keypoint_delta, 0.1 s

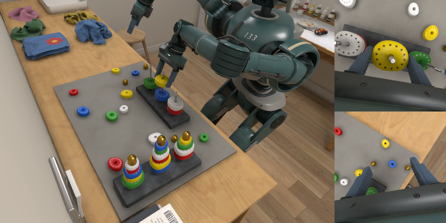R -123 444 1002, -39 92 10, 23 -1 97, 77. L 17 554 767, -32 92 -23, -60 -1 80, 67. Base. Camera 700, 4 69 72, 100 -6 0

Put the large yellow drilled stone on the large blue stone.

R500500500 L501533501505500492493500507 B500500500
